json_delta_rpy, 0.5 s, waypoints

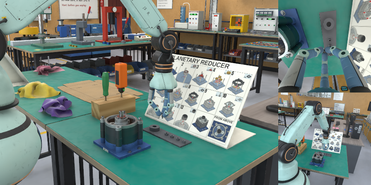R 503 -174 102, 0 0 -100, 79 -61 0, 6, tips 0 -12 146, 9 5 147, -10 6 147. Base. Camera -205 -858 452, 63 73 -27, 75 -66 0

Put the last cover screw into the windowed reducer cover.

{"arm": {"position": {"x": -120.4, "y": -1.3, "z": 60.0}, "rotation": {"roll": 0.1, "pitch": 0.2, "yaw": -0.1}, "grip": 0.00, "thumb": {"thumb_x": 0.0, "thumb_y": 4.1, "thumb_z": -2.0}, "index": {"index_x": -6.5, "index_y": -2.9, "index_z": -3.5}, "middle": {"middle_x": 5.0, "middle_y": -4.0, "middle_z": -3.0}}, "base": {"forward": 0.5, "left": -0.3, "turn_left": 0.0}}
